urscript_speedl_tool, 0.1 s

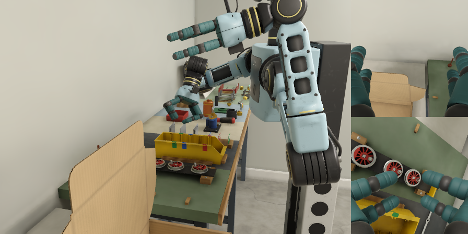R 8 324 1018, -31 83 -45, -91 -40 -12, 27, tips 19 -21 109, 19 22 110, -19 22 109, -19 -22 109. L 14 41 683, -94 29 17, 19 4 98, 112, tips 19 66 131, 19 -66 131, -19 -66 131, -19 66 131. Base. Camera 1366, 0 28 96, 100 1 0

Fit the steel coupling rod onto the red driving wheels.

speedl(in_tool([-0.148, 0.126, 0.001, -0.29, -0.16, 0.21]), a=5) # right
rq_move(212) # right
set_thumb([0.000, 0.011, -0.012]) # right
set_index([0.000, -0.031, -0.015]) # right
set_middle([0.000, -0.043, -0.015]) # right
set_ring([0.000, 0.036, -0.015]) # right
speedl(in_tool([0.000, 0.000, 0.000, 0.00, 0.00, 0.00]), a=5) # left
rq_move(0) # left
set_thumb([0.000, 0.000, 0.000]) # left
set_index([0.000, 0.000, 0.000]) # left
set_middle([0.000, 0.000, 0.000]) # left
set_ring([0.000, 0.000, 0.000]) # left
set_base([0.000, 0.000, 0.00])
